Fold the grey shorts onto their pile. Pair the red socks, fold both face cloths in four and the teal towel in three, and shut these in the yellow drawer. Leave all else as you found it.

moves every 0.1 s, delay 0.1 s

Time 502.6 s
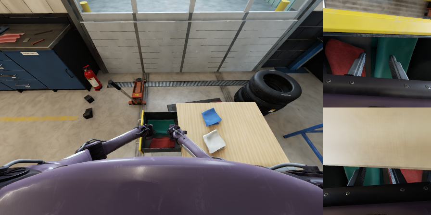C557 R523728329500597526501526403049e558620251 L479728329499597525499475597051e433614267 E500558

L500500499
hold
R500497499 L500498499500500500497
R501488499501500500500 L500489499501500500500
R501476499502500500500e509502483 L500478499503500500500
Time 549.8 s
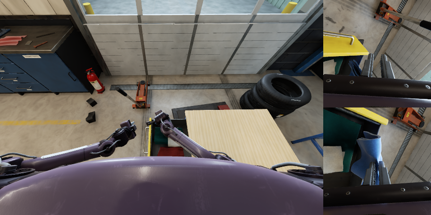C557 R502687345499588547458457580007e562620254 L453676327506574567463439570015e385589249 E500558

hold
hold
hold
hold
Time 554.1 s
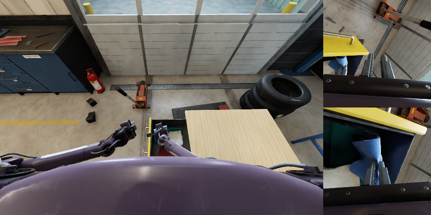C557 R501714334500586550469452582007e553620250 L453676328506574567463439570015e385589249 E500558

hold
hold
hold
hold
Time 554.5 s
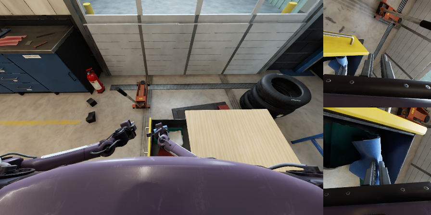C557 R501714334500586550469452582007e553620250 L453676328506574567463439570015e385589249 E500558

hold
hold
hold
hold
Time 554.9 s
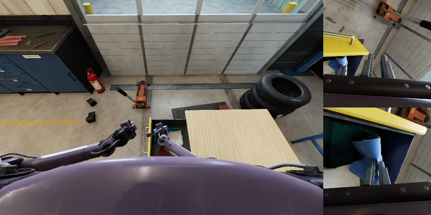C557 R501714334500586550469452582007e553620250 L453676328506574567463439570015e385589249 E500558

hold
hold
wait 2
R500501494500499499500
R500502489500497498500
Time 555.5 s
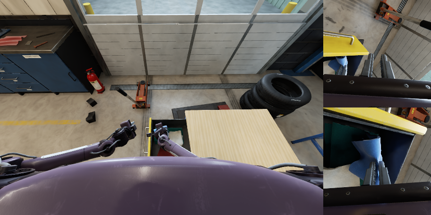C557 R501714334500586550469452582007e553620250 L453676328506574567463439570015e385589249 E500558

R501504484500494497500
R501507481500493497500e507501497
R500508481499495498500
R500509482499498499500
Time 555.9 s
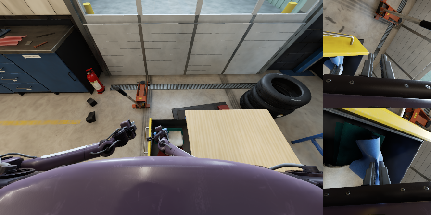C557 R500717327499587550459454579007e555621248 L453676328506574567463439570015e386589249 E500558

R501511482498500499500
R500512482
R500510486499500500500
R500507490499500501500
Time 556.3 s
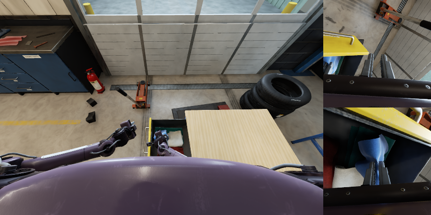C557 R500722320500588548459456580007e554621245 L454676328506574567463439570015e386589249 E500558

R501504495
hold
hold
hold
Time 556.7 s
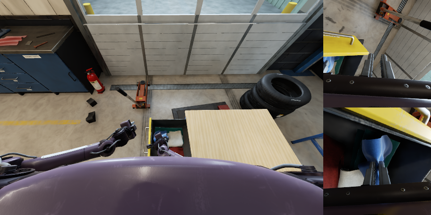C557 R500724318499588547459457580007e553621245 L454676328506574567463439570015e386589249 E500558

hold
R501494500
R501489502500501500500
R501484506500502500500
R501480509500502501500
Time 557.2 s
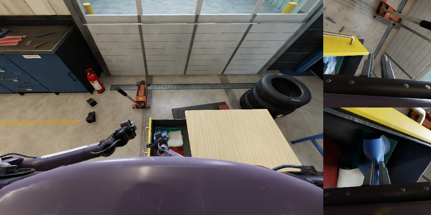C557 R500718320500588547461456581007e555621244 L453676328506574567463439570015e386589249 E500558

R502479511500503501500e509500502
R502480512500503501500
R501481514501502502500
R501483515501502501500
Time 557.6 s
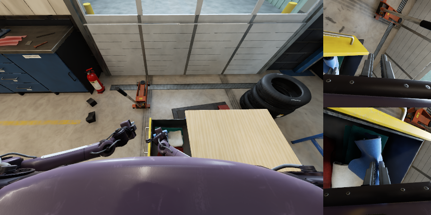C557 R500711325500588548465455582007e558621245 L453675328506574567463439570015e385589249 E500558

R501484516501503501500
R500484518
R501486520501502501500
R501490521501503502500
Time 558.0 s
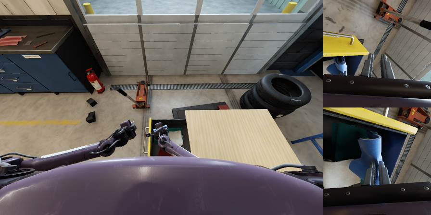C557 R500704334500587549468453582007e557621248 L453675328506574567463439570015e385589249 E500558

R501496522500503502500
R500500523500502501500
R501504521500502501500e490495518
R500507518501502502500
